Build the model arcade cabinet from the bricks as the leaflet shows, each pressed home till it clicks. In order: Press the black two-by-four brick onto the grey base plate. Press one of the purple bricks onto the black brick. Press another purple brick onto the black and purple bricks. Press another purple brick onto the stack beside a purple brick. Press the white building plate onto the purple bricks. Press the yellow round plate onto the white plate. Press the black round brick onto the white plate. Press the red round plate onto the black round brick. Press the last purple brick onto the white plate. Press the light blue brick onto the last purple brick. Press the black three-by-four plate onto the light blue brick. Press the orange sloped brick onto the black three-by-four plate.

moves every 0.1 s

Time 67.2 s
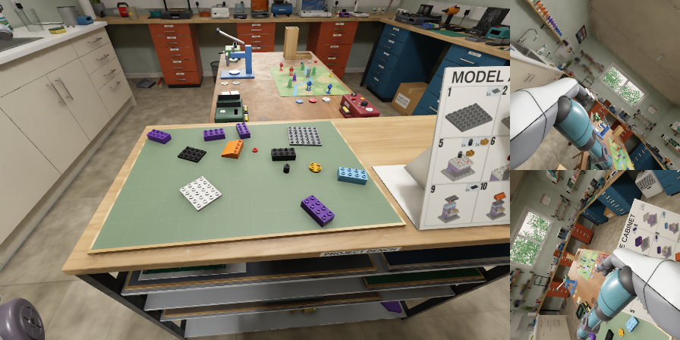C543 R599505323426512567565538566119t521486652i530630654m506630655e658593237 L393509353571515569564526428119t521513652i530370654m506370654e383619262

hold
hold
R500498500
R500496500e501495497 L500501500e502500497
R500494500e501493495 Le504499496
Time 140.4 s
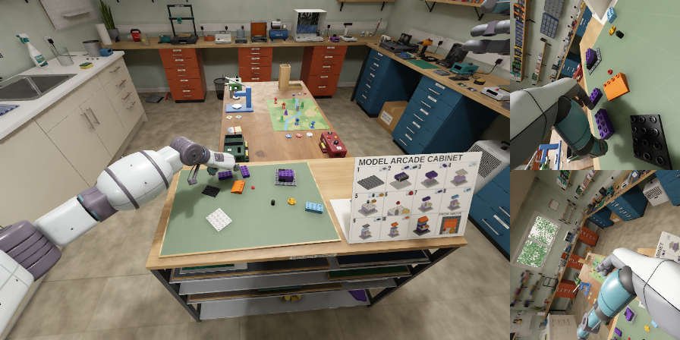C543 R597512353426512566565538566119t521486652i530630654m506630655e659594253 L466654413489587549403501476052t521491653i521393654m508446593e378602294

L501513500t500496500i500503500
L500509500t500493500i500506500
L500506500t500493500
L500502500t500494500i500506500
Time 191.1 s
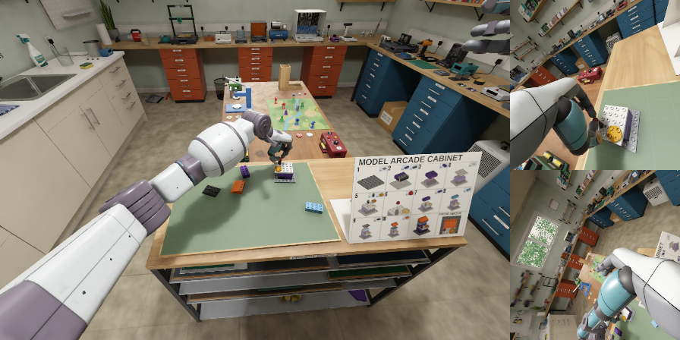C543 R597512353426512566565538566119t521486652i530630654m506630655e659594253 L527645424502600505423505436001t523458633i527429636m509445579e431599322

L500501500
L499499501499500499500
hold
L500500501t502493497m500499500
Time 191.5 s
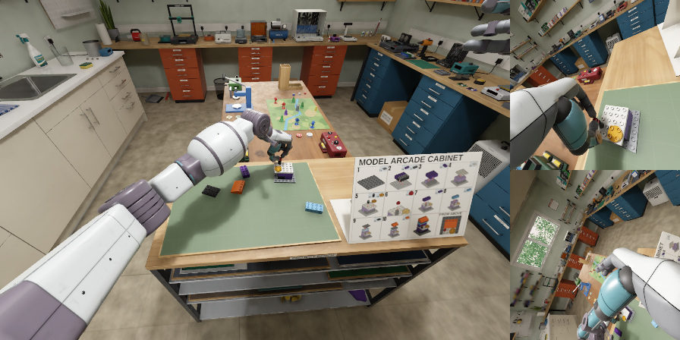C543 R597512352426512566565538566119t521486652i530630654m506630655e659593253 L527644424503600504423505436001t523458634i527429636m509445579e431599321

hold
L500501499
L500502499
hold
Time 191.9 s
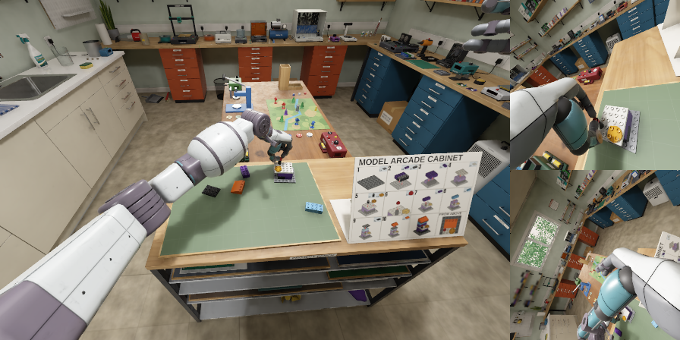C543 R597512352426512566565538566119t521486652i530630654m506630655e659593253 L527644424503600504423505436001t524458634i527429636m509444579e431599321

hold
L499503500
L500503500
hold
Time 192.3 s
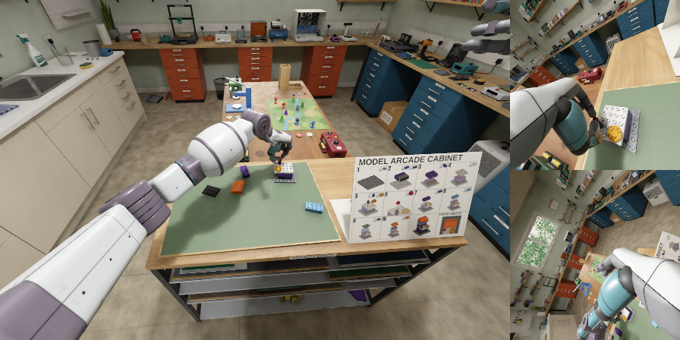C543 R597512353426512566565538566119t521486652i530630654m506630655e659594253 L527645424503600504423505436001t524458633i527429636m509444579e431599322

hold
L500503501
hold
L500503500
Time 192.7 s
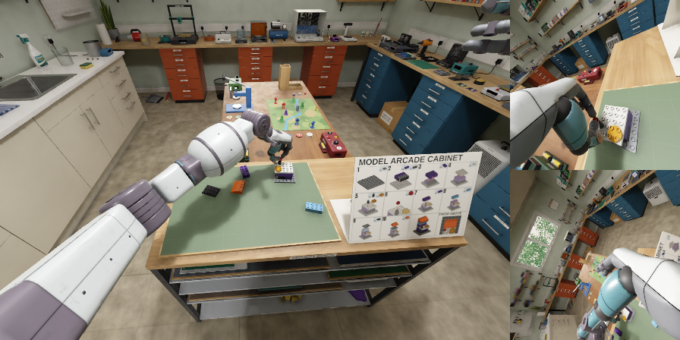C543 R597512353426512566565538566119t521486652i530630654m506630655e659594253 L527645424503600504423505436001t525458633i527429636m509444579e431599322

hold
L500504500
hold
hold
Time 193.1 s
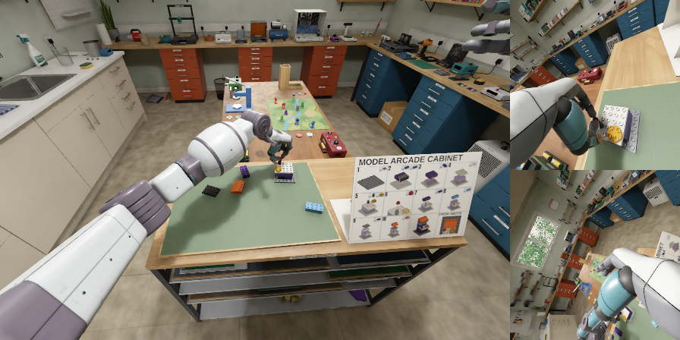C543 R597512353426512566565538566119t521486652i530630654m506630655e659594253 L527645424503600504423505436001t524458633i527429636m509444579e431599322

hold
L499501500502500499500
L499499499504500498500
L499499500
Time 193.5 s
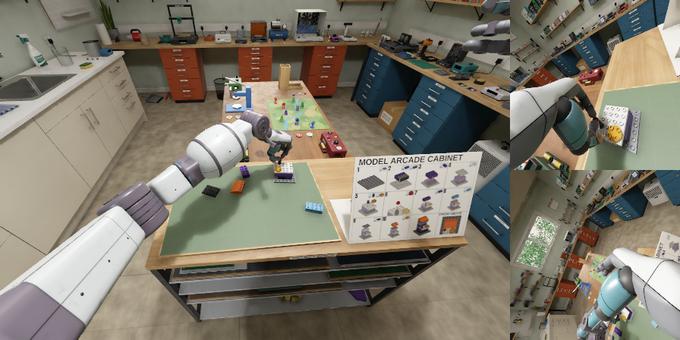C543 R597512352426512566565538566119t521486652i530630654m506630655e659594253 L527644424504600507424508436001t525458633i527429636m509444579e429601320

hold
L500500500
L501502499
L500503500
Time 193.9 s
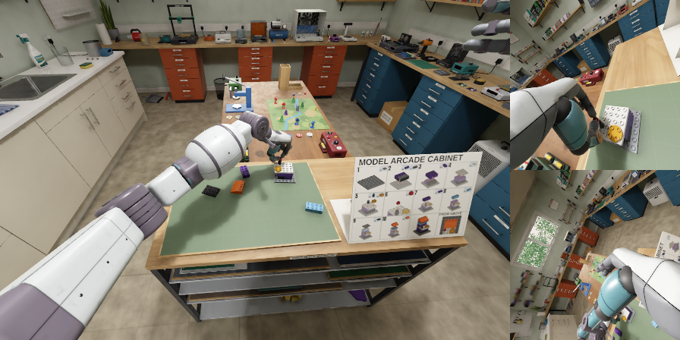C543 R597512352426512566565538566119t521486652i530630654m506630655e659593253 L527644424505600508424509436001t525458633i527429636m509444579e429601320

L500502500
hold
hold
hold
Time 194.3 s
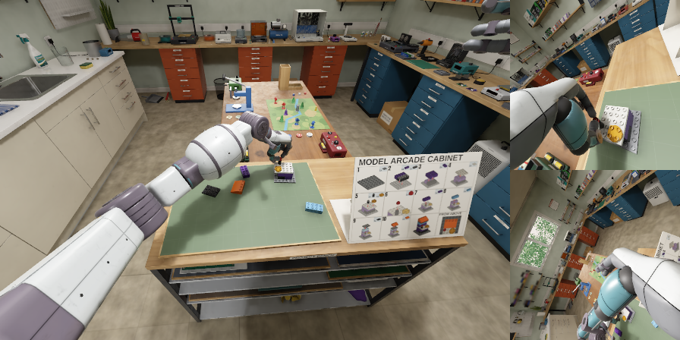C543 R597512353426512566565538566119t521486652i530630654m506630655e659594253 L527644424505600508424509436001t525458633i527429636m509444579e429601320

L500502500
hold
hold
L500503500
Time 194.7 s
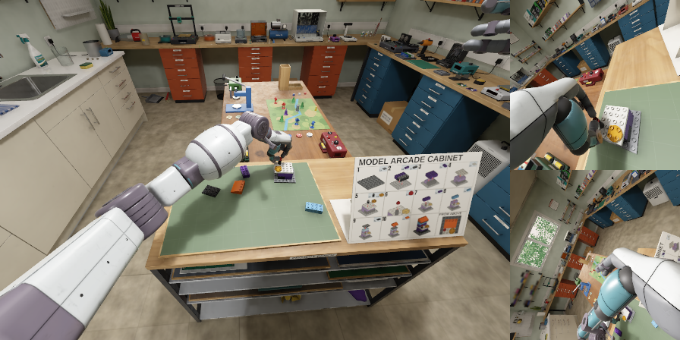C543 R597512353426512566565538566119t521486652i530630654m506630655e659594253 L527644424505600508424509436001t525458633i527429636m509444579e429601320

hold
hold
L500503500
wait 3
L500501500501500500500
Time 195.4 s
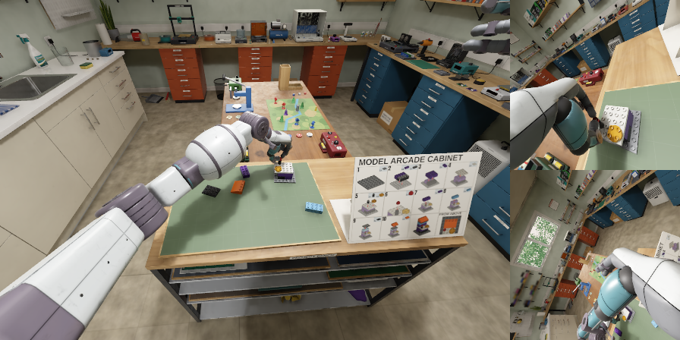C543 R597512353426512566565538566119t521486652i530630654m506630655e659594253 L527645424505600508424509436001t524458633i527428636m509444579e429601320

L500500500502500500500
hold
hold
hold
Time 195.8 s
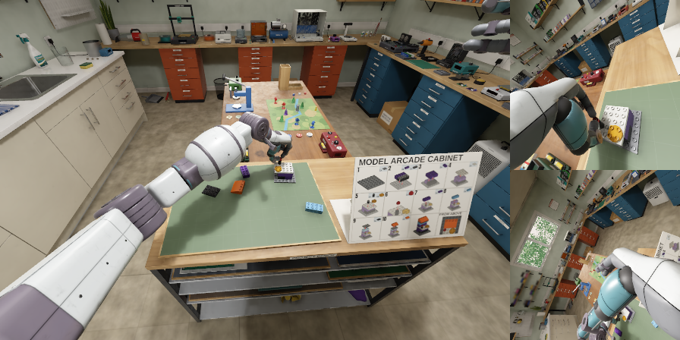C543 R597512352426512566565538566119t521486652i530630654m506630655e659593253 L527644424505599510424510436001t525458633i527429636m509444579e429602320

L500501500
L500502500
Lt500494498
L499502500
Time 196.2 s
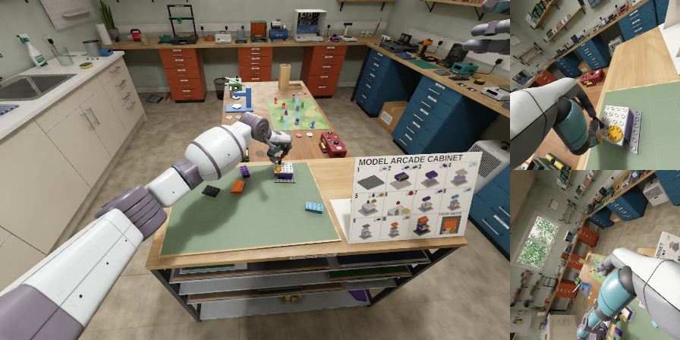C543 R597512353426512566565538566119t521486652i530630654m506630655e659594253 L527644424505599510424510436001t524458633i527429636m509444579e429602320

L499503500
L500503500
hold
hold
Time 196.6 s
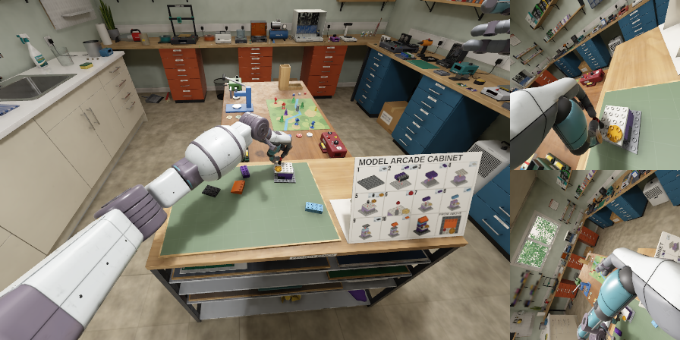C543 R597512353426512566565538566119t521486652i530630654m506630655e659594253 L527644424505599510424510436001t524457633i527428636m509444579e429602320

L500503501
hold
hold
L500504500
hold
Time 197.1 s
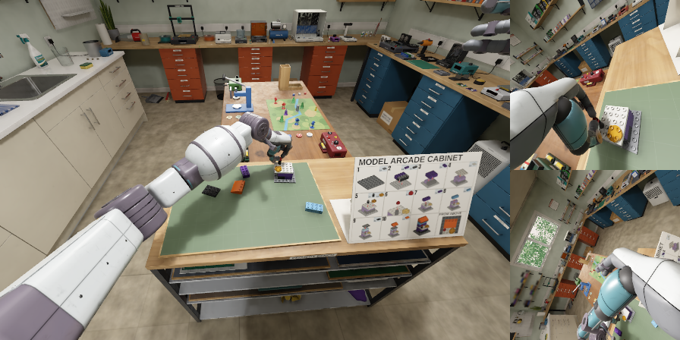C543 R597512353426512566565538566119t521486652i530630654m506630655e659594253 L527645424505599510424510436001t524457633i527428636m509444579e429602320

hold
hold
hold
L499502500501500500500
L499500499502500500500
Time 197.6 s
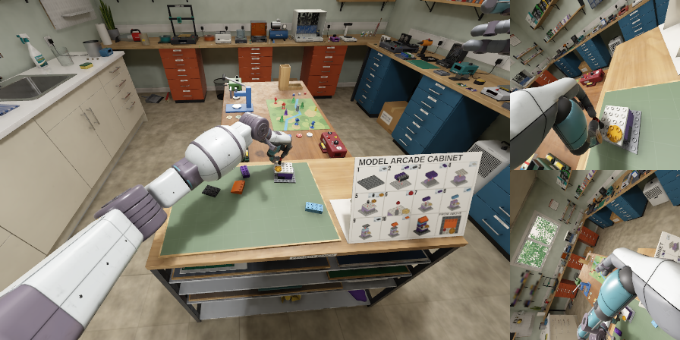C543 R597512353426512566565538566119t521486652i530630654m506630655e659594253 L527644424505599510424510436001t524457633i527428636m509444579e428602320

hold
L500499500
hold
hold
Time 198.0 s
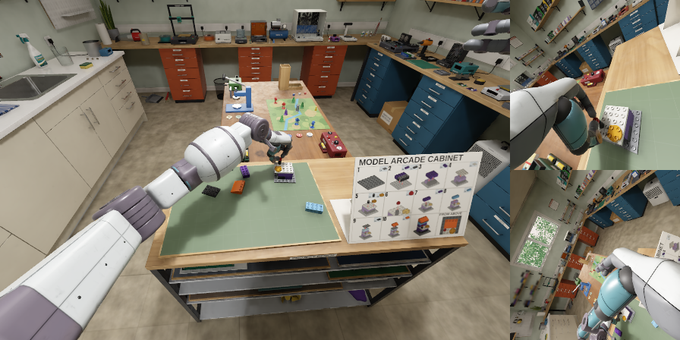C543 R597512352426512566565538566119t521486652i530630654m506630655e659593253 L527644424505599511424511437001t524458634i527429636m509444579e428602319

L500501500
L500502500
L499502500
L500502500
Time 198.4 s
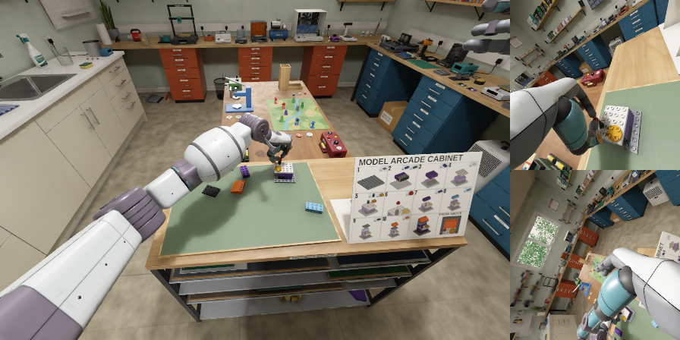C543 R597512352426512566565538566119t521486652i530630654m506630655e659593253 L527644424505599511423511437001t524458634i527429636m509444579e428602319

L500502500e499497501
L500502500e499497501
Le499499501
L500503500
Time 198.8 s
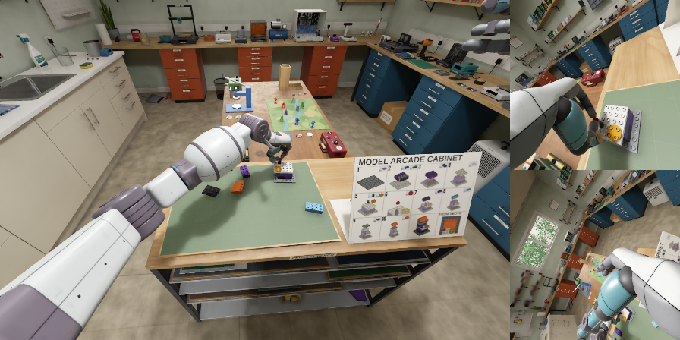C543 R597512353426512566565538566119t521486652i530630654m506630655e659594253 L527645424505599511424511437001t524458634i527429636m509444579e427602320

hold
hold
hold
L500503500
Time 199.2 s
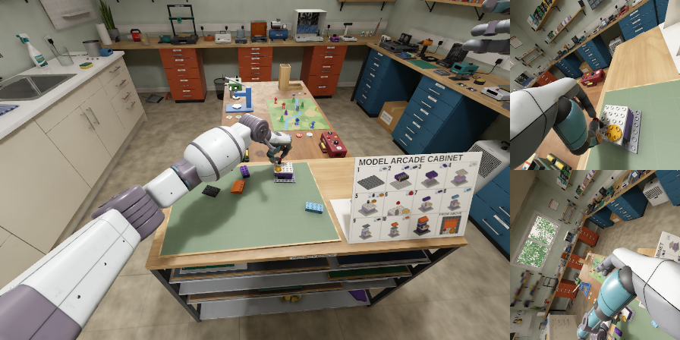C543 R597512352426512566565538566119t521486652i530630654m506630655e659593253 L527645424505599511424511437001t524458634i527429636m509444579e427602319

L500504500
L500505500
hold
L500505499
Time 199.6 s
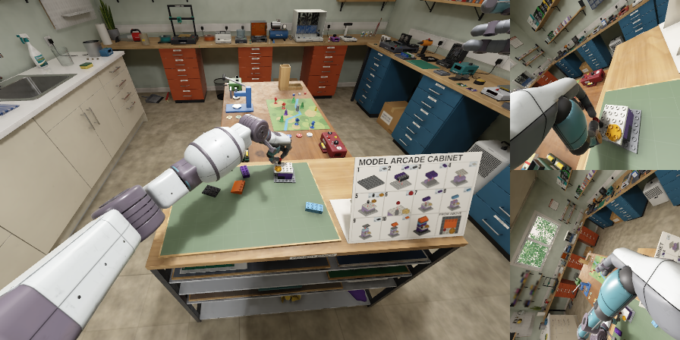C543 R597512353426512566565538566119t521486652i530630654m506630655e659594253 L527645424505599511424511437001t523458633i527429636m509444579e427602320

hold
hold
hold
hold
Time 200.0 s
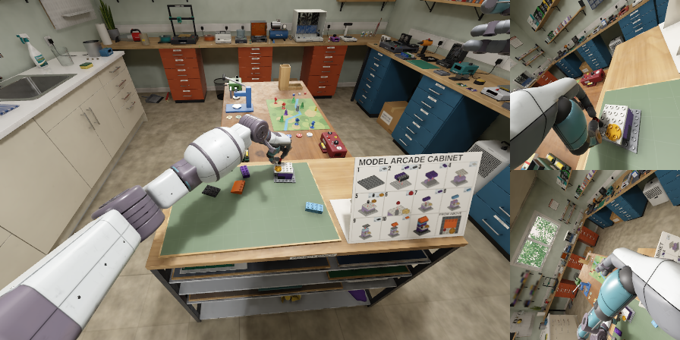C543 R597512353426512566565538566119t521486652i530630654m506630655e659594253 L527646424505599511424511437001t523457633i527428636m509444579e427602319

L501505500
hold
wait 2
L500504500t501498499i501504498
L500503500t500499500i500501500
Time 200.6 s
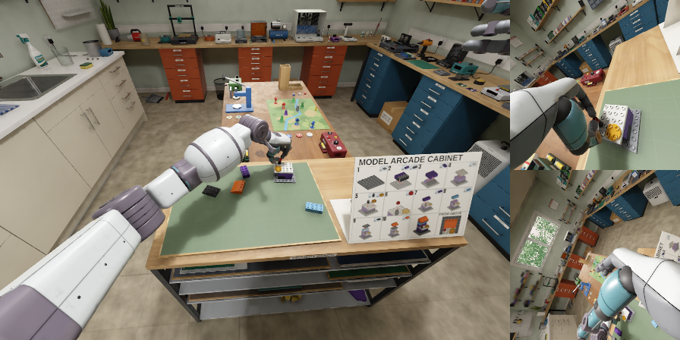C543 R597512353426512566565538566119t521486652i530630654m506630655e659594253 L527646424505599511424511437001t523457633i527428636m509444579e428602320

L499501500t500501500i500499500
L499500500
Lt500502500i500498500
L500499500t500502500
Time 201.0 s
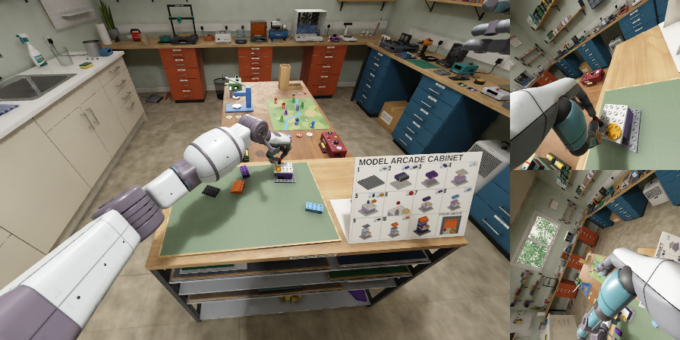C543 R597512352426512566565538566119t521486652i530630654m506630655e659593253 L526646424505599511424511437002t523458633i527427636m509444579e427602319

L500499500t500504500i499495500m500501503
Lm500501507
Lt501501500m500500507
Li500499499m500500508
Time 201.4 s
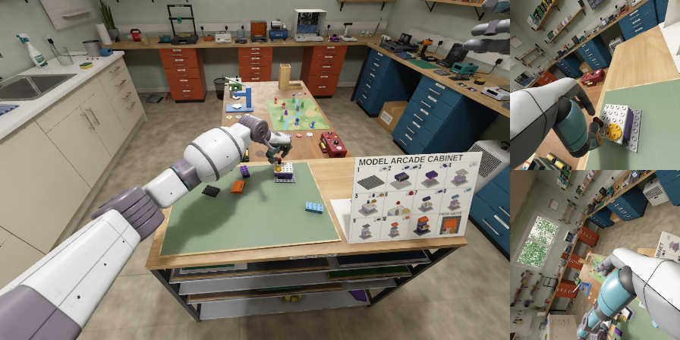C543 R597512352426512566565538566119t521486652i530630654m506630655e659593253 L526645424505599511424511437007t524461633i526422636m509445586e427602319

L500499500m500500507
L497493499501500501500t500500501m499501506
L492488499502502502500
L479492498506506506500
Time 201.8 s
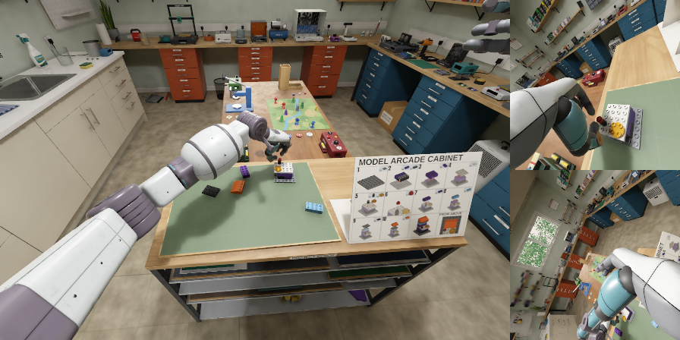C543 R597512352426512566565538566119t521486652i530630654m506630655e659593253 L524642424503599514422511439007t524461633i526422635m508446592e425601319

L465500497510510509500t500502500i500498500
L455509496512512510500t500506500i499495500
L452512496512513510500t500509500i499492500
L453515496512512509500t500511501i498490500
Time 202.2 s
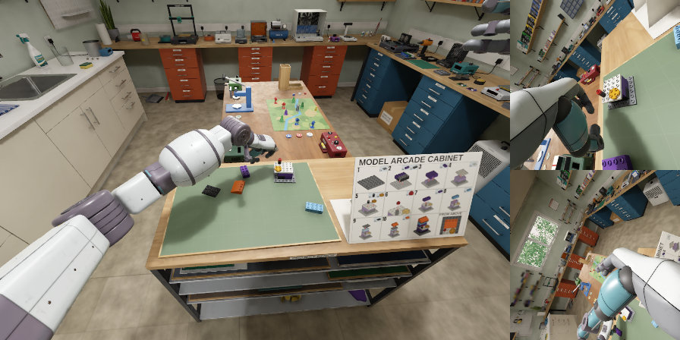C543 R597512352426512566565538566119t521486652i530630654m506630655e659594253 L505645423492594532411508455017t524468633i525416635m508446593e410601315

L457516496512511508500t500509502i499492500
L464518497510510506500t500505500e469501484
L472516498508508505500
L481513499506506503500i500499500
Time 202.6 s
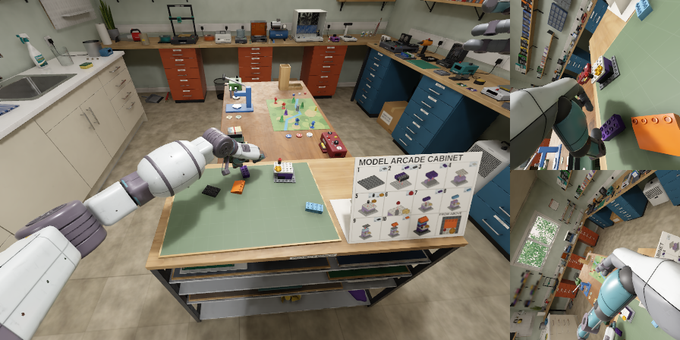C543 R597512352426512566565538566119t521486652i530630654m506630655e659594253 L490651422489588547405505469027t524474634i525409635m508446593e397602308

L489512499504504502500
L494508500
L497505500501501500500
L498503499
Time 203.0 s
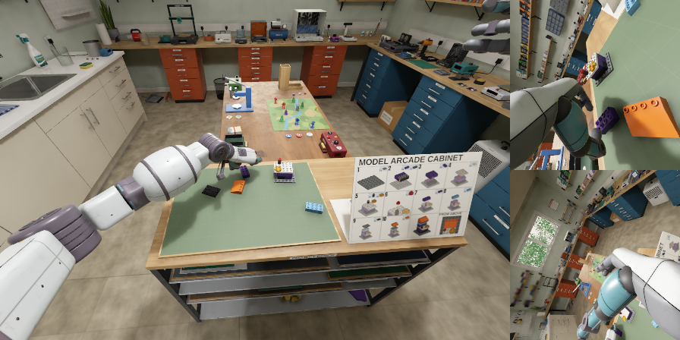C543 R597512352426512566565538566119t521486652i530630654m506630655e659593253 L488654423490586550404505472027t524474634i525409635m508446593e394603305

hold
L500501500
hold
hold
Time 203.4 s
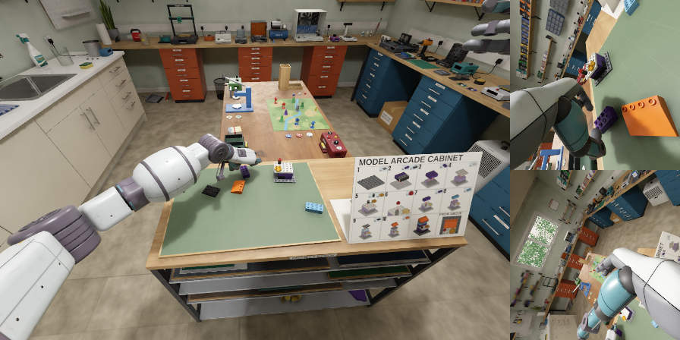C543 R597512352426512566565538566119t521486652i530630654m506630655e659593253 L487655422490586550404505472027t524474634i525409635m508446593e394603305

hold
L500505500
L500511500500499501500
L500514500
L501511501t500498500i500502500
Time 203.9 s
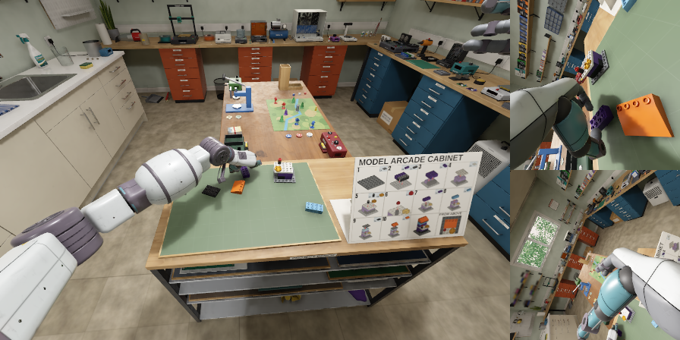C543 R597512353426512566565538566119t521486652i530630654m506630655e659593253 L487658422489586550404505471027t524474634i525409635m508446593e395604305

L501507500t500495500i500505500
L500505500
Lt500496500i500505500
Li500505500
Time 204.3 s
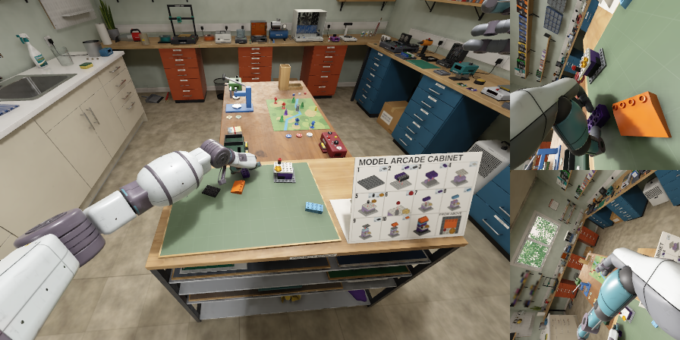C543 R597512352426512566565538566119t521486652i530630654m506630655e659593253 L487661423489586550404505471020t524470634i525414635m508446593e396605305

L500501499t500498500i500505500
Lt500498500i501505500
Lt500497500i501505500
Lt500500499i500501500
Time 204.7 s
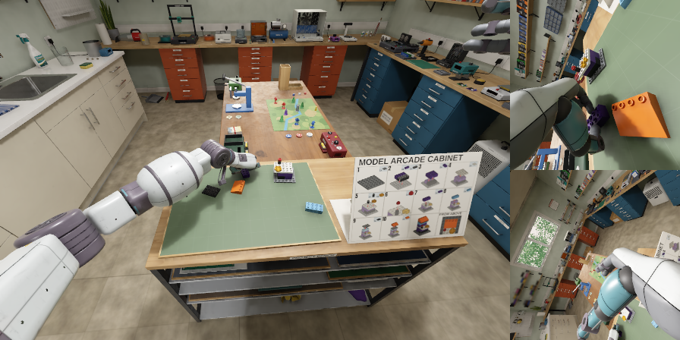C543 R597512353426512566565538566119t521486652i530630654m506630655e659594253 L487661422489586550404505471015t524467634i526419636m508446593e396605305

Lt501494497i501507497m501500499
Lt501487494i502513493m501500496
L500499500t502481492i503518490
L500492500t502482493i503518491m500500496
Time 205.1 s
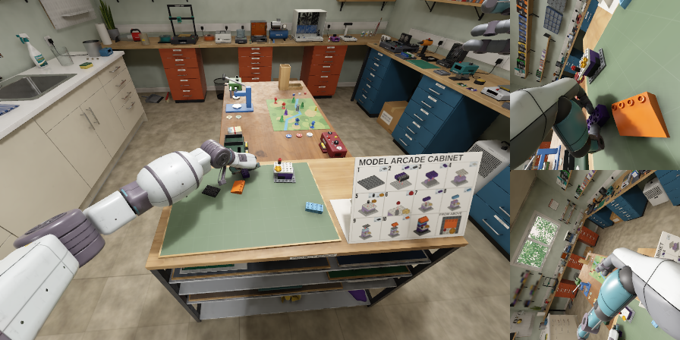C543 R597512352426512566565538566119t521486652i530630654m506630655e659593253 L487660422489586550404504471013t524466633i526420635m509446589e396605304

L502484500t502481492i504519491m500500496
L510475500500502500500m500500496
L519469498500504500500t502481492m500500496
L530467498500506500500
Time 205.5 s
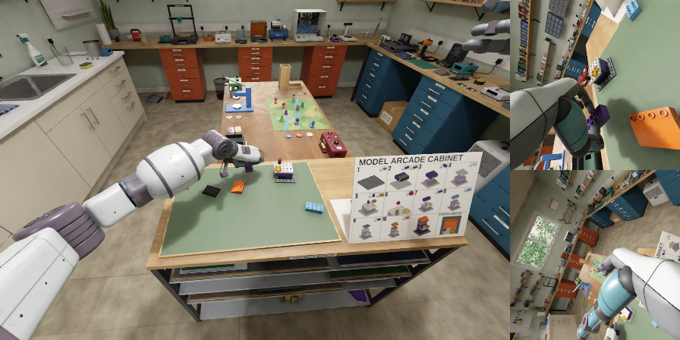C543 R597512352426512566565538566119t521486652i530630654m506630655e659593253 L493649422491586551403505475013t524466633i528420635m509446584e396602307

L538471497499507500500i502520490m500500496
L544474497500507500500e521488519
L546477496500508500500m500500497
L547482496500509500500m500499498
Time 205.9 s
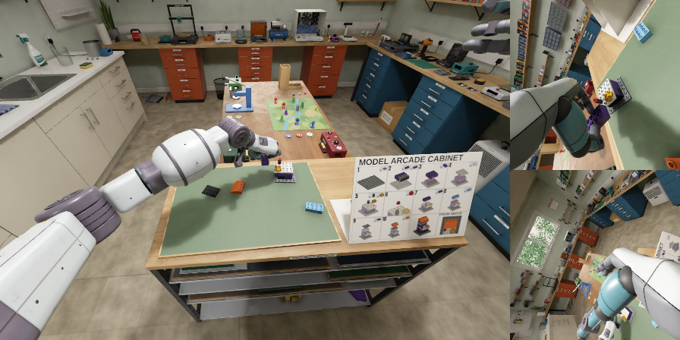C543 R597512352426512566565538566119t521486652i530630654m506630655e659593253 L512639420496586551401504486013t524466633i526420635m509446580e404597314

L548486497500509499500
L548494496500508499500
L545501496500508500500
L536510497500507500500
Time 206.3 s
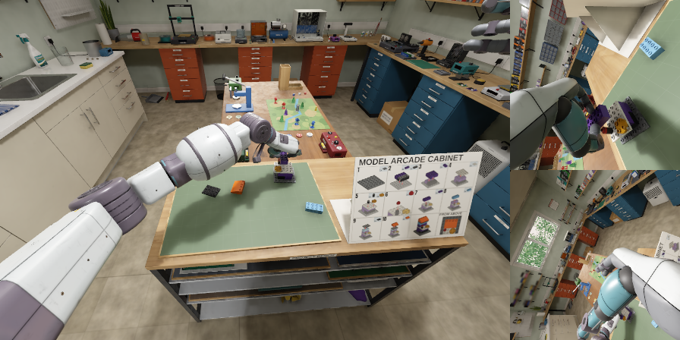C543 R597512352426512567565538566119t521486652i530630654m506630655e659593253 L530637419503586551400505497013t524466633i526420635m509445579e418596320

L525516499500505500500
L513518499500503500500
L505513500
L500509500
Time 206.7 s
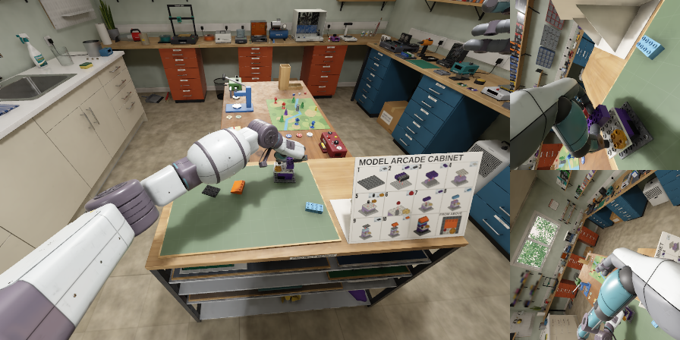C543 R597512352426512566565538566119t521486652i530630654m506630655e659593253 L537643419505586551400504502013t524466633i526420635m509445579e425598321

L500507499
hold
L500502500
hold
